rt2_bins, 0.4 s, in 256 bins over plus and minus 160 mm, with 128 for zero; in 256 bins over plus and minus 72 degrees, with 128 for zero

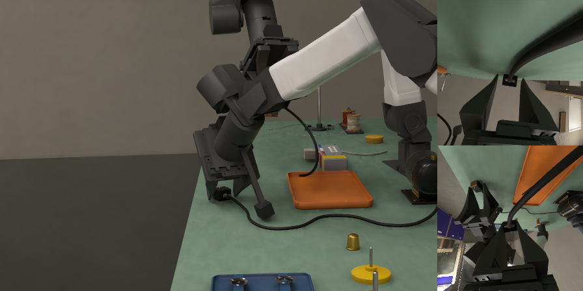R 365 -223 156, -4 61 -79, -98 -18 -8, 24. L 458 -173 13, 19 -76 -62, 97 24 1, 46. Camera 576 1008 328, -9 -98 -19, -99 10 -4

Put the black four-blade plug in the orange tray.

0 125 132 128 128 128 128 207 128 128 128 128 128 128 77
